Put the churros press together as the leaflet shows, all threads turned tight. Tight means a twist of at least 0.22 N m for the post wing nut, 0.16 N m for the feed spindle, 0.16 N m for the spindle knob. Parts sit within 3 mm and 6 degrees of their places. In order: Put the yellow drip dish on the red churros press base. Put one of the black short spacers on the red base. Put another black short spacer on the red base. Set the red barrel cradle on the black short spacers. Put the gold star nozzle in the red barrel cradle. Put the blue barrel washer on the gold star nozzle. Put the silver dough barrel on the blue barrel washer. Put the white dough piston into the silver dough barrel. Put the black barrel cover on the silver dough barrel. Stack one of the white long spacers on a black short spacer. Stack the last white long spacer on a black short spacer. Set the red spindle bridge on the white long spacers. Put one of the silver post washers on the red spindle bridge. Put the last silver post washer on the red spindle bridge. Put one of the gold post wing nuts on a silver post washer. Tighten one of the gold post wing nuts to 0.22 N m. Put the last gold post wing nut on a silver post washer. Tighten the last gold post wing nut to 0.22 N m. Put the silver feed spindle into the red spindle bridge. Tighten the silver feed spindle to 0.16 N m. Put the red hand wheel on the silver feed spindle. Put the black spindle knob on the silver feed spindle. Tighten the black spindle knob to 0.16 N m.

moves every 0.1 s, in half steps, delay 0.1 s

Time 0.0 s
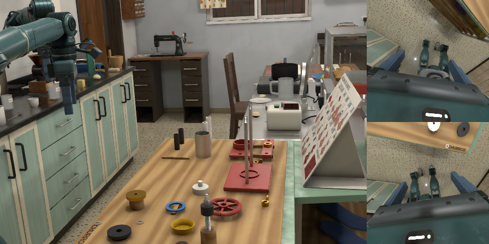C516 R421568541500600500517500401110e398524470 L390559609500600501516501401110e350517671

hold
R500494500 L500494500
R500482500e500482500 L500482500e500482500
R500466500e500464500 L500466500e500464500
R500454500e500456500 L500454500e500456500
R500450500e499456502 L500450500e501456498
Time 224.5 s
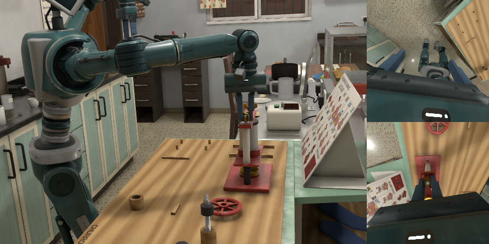C516 R539586553500600500403500525017e467535531 L445541704500600501535501406110e394499756

R502500501500606500500
R502500501500606500500
R502500501501608498500
R502500501501608498500
R502500501500606500500e499492502
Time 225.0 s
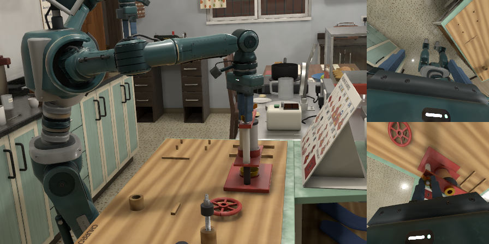C516 R539586553500600500470500595017e467535531 L445541704500600501535501406110e394499756

R503500499500608500500
R503500499501608498500
R503500499501608498500
R503500499500608500500
R503500499500606500500
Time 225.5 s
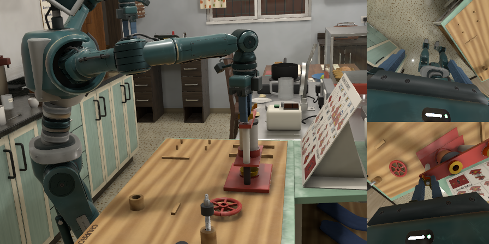C516 R539586553500600501565499576017e467535531 L445541704500600501535501406110e394499756

R503500499500606500500e499492502
R503500499500606500500
R501500498500608500500
R501500498500608500500
R501500498500608500500
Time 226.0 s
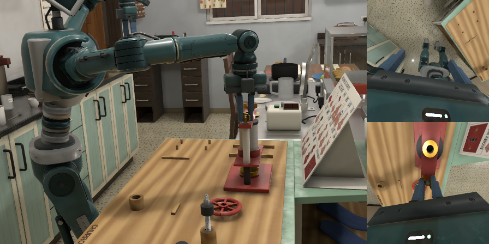C516 R539586553500600501599500485017e467534531 L445541704500600501535501406110e394499756

R501500498500606500500
R501500498500600500500e502496501
R500500500500562500500
R500500500500524500500
hold
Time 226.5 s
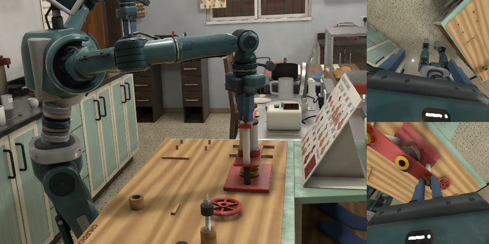C516 R539586553500600500560500420017e467534531 L445541704500600501535501406110e394499756

hold
R500500500500498500531
hold
hold
hold
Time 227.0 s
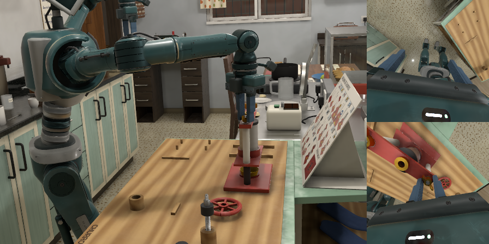C516 R539586553500600500560500420035e467534531 L445541704500600501535501406110e394499756

hold
hold
R500500500500494500500
R500500500500456500500
R500500500500416500500
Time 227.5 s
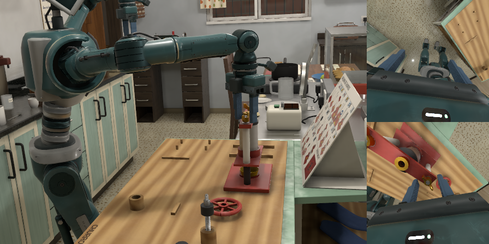C516 R539586553500600500564500423048e467534531 L445541704500600501535501406110e394499756

R501500498500398500500
R501500498500396500500e500498500
R500500500500394500500
R500500500500394500500
R500500500498396499500
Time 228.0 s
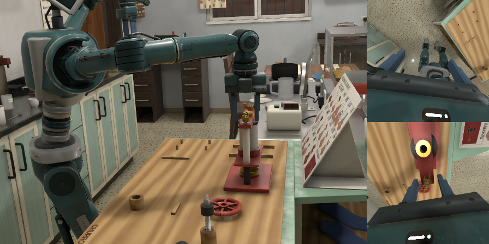C516 R539586553500600501600500509048e467534531 L445541704500600501535501406110e394499756

R500500500499396497500
R500500500500392500500e497494501
R500500500500394500500
R500498500500396500500
R500502500500394500500
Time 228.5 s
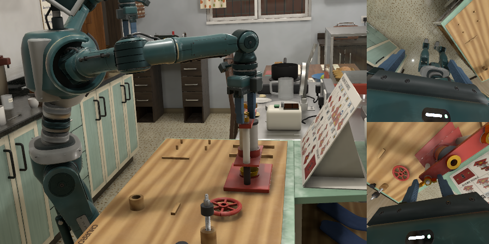C516 R539586553501600500555499583048e466534531 L445541704499600501535501406110e394499756

R500500500500394500500
R500500500500396500500
R500500500498396499500
R500500500498394499500e500496500
R500500500500396500500
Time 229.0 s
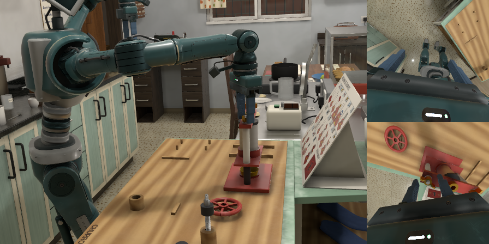C516 R539586553501600500451500587048e467535531 L445541704500600501535501406110e394499756

R500500500500394500500
R500502500500394500500
R500500500500400500500
R500500500500438500500
hold
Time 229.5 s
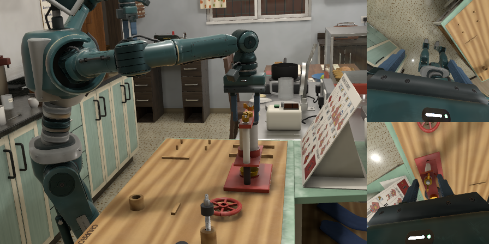C516 R539586553501600501401501513048e467536531 L445541704500600501535501406110e394499756

R500500500
R500500500500500500461
hold
hold
hold
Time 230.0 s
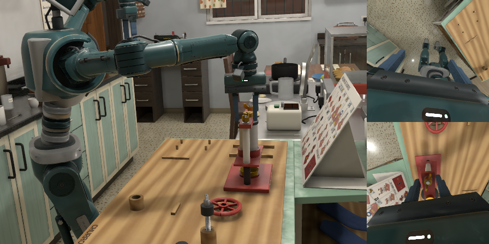C516 R539586553501600501400501509031e467536531 L445541704500600501535501406110e394499756

hold
hold
R501500498500508500500
R501500498500544500500
R500500500500584500500e500494500
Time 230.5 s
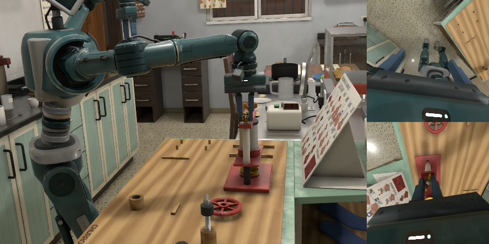C516 R539586553501600501401501516017e467536531 L445541704500600501535501406110e394499756

R500500500500602500500
R500500500500604500500
R500500500500604500500
R500500500500604500500e499492502
R500500500500606500500
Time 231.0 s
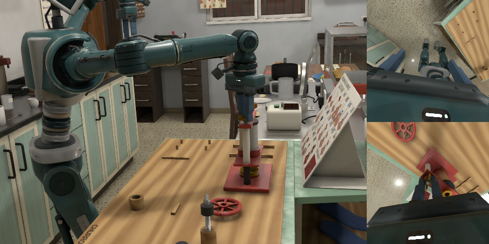C516 R539586553501600500455500589017e467535531 L445541704500600501535501406110e394499756

R500500500500606500500
R500500500500606500500
R500500500500606500500
R500500500500604500500
R500500500500606500500
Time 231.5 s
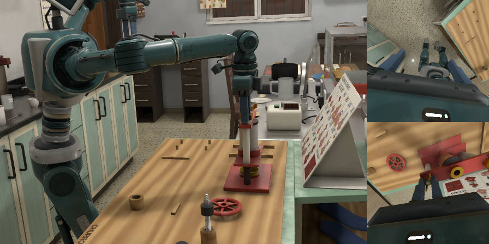C516 R539586553500600500551500586017e467535531 L445541704500600501535501406110e394499756

R500500500501606498500e500494500
R500500500501606498500
R500500500500604500500
R500500500502604501500
R500500500502606501500
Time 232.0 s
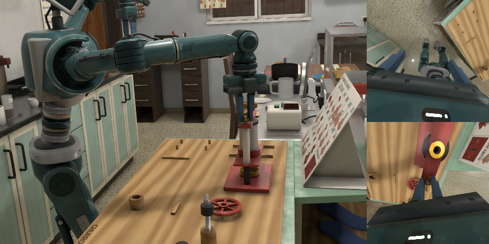C516 R539586553501600500600499505017e467534531 L445541704500600501535501406110e394499756

R500500500500604500500e502496501
R502500501500604500500
R502500501500598500500
R500500500500562500500
hold
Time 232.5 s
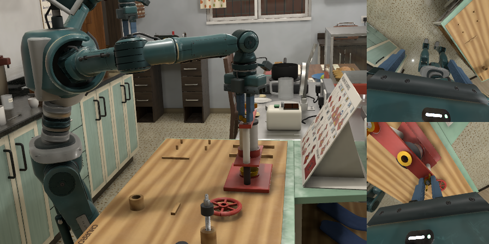C516 R539586553500600500564500423017e467534531 L445541704500600501535501406110e394499756

R500500500500504500500
hold
hold
R502500501500500500531
hold
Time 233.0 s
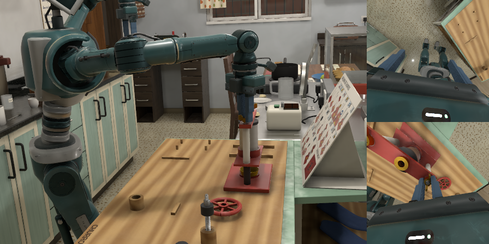C516 R539586553500600500560500420017e467534531 L445541704500600501535501406110e394499756

hold
hold
hold
hold
R500500500500492500500
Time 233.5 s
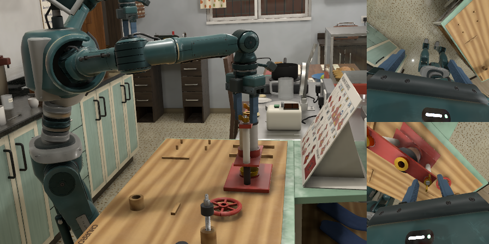C516 R539586553500600500560500420048e467534531 L445541704500600501535501406110e394499756

R500500500500454500500
R498500499500416500500e500498500
R498500499500398500500
R500498500500394500500
R500500500500392500500
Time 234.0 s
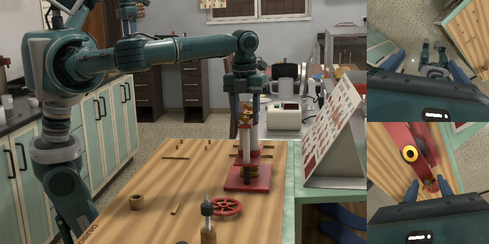C516 R539586553500600500596500471048e467534531 L445541704500600501535501406110e394499756

R500502500500394500500
R500500500500394500500e502498501
R500500500500394500500
R502500501501394498500
R501500498500394500500
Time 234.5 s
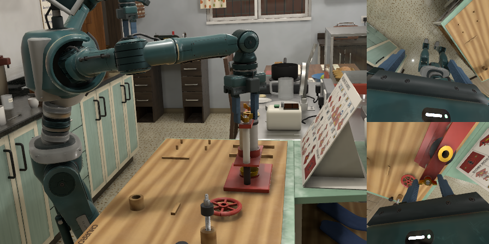C516 R539586553500600501576499565048e467535531 L445541704500600501535501406110e394499756

R501500498498394499500e502498501
R500500500498394499500
R499500502500394500500
R500500500500394500500
R500500500500394500500
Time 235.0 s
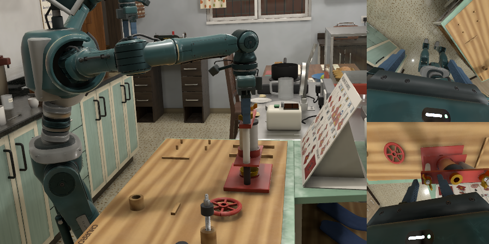C516 R539586553500600500486500599048e467535531 L445541704500600501535501406110e394499756

R500500500500394500500e502498501
R500500500500394500500
R500500500500394500500
R500500500500392500500
R500500500500392500500e502498501
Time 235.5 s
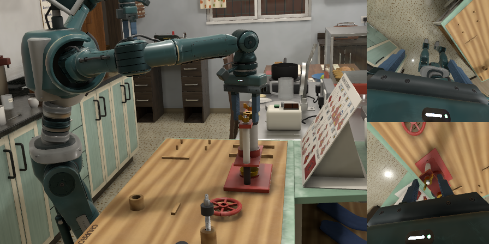C516 R539586553501600500409500541048e467536531 L445541704500600501535501406110e394499756

R500500500500396500500
R500500500500396500500
R500500500500394500500
R500500500500392500500
R500500500500394500500e502498501
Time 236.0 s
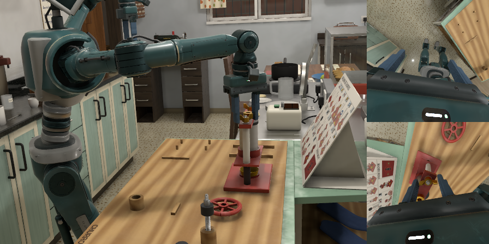C516 R539586553501600501416501445048e467536531 L445541704500600501535501406110e394499756

R498502499498394499500
R500500500498394499500
R501500498500400500500
R500500500500438500500
R500500500500478500500
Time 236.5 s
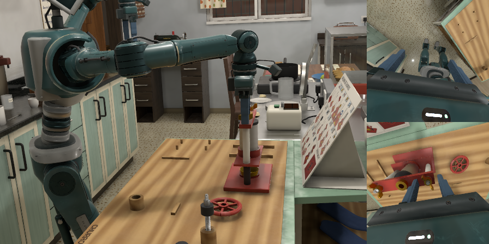C516 R539586553501600501495501400048e467537531 L445541704500600501535501406110e394499756

hold
R500500500500500500461
hold
hold
hold
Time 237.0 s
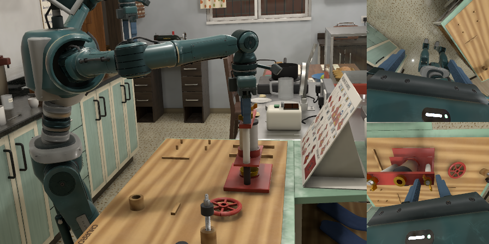C516 R539586553501600501499501400031e467537531 L445541704500600501535501406110e394499756

hold
hold
R500500500500508500500
R500500500500544500500e499490502
R500500500500584500500
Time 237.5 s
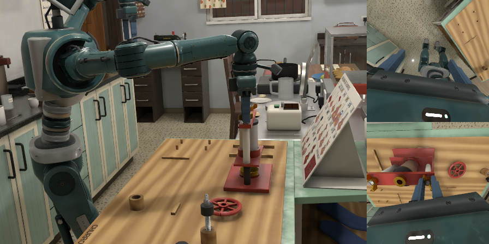C516 R539586553501600501492501400017e466536531 L445541704500600501535501406110e394499756

R500500500500602500500
R500500500500606500500
R500500500502606501500
R500500500502606501500
R500500500500608500500
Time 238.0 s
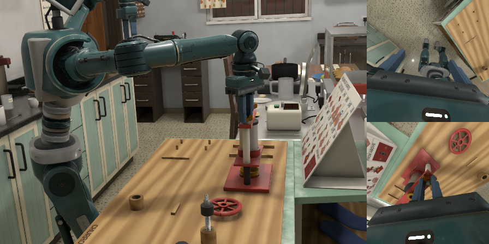C516 R539586553500600501414501449017e467536531 L445541704500600501535501406110e394499756

R500500500500608500500e502496501
R502500501500604500500
R502500501500606500500
R502500501500608500500
R502500501500606500500e497492501
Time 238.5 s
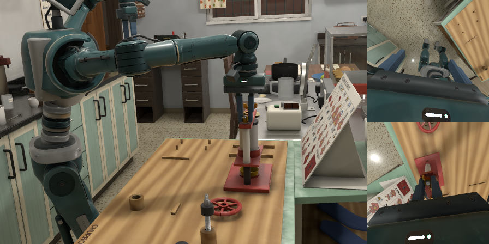C516 R539586553500600501411500545017e467536531 L445541704500600501535501406110e394499756

R502500501500606500500
R502500501500606500500
R502500501500608500500
R502500501500608500500
R502500501500606500500
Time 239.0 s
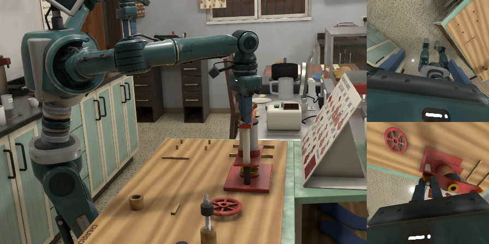C516 R539586553500600501491499600017e467535531 L445541704500600501535501406110e394499756

R503500499500606500500e502496501
R503500499500606500500
R503500499500606500500
R503500499498608499500
R503500499498606499500e497494501
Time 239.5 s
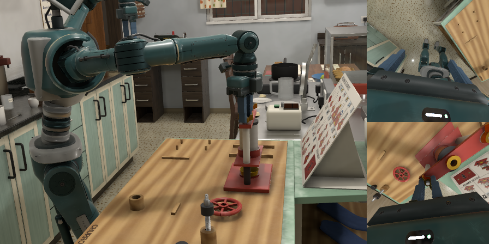C516 R539586553500600501579500561017e467535531 L445541704500600501535501406110e394499756

R503500499500606500500
R501500498500606500500
R501500498500606500500
R501500498500606500500
R501500498500608500500e502496501
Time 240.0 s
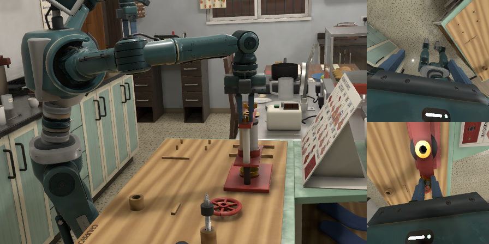C516 R539586553500600501594500467017e467535531 L445541704500600501535501406110e394499756

R501500498500602500500
R501500498500562500500
R500500500500520500500
hold
hold
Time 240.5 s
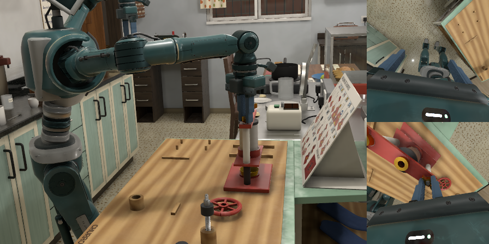C516 R539586553500600501561500421017e467534531 L445541704500600501535501406110e394499756

R500500500500500500531
hold
hold
hold
hold
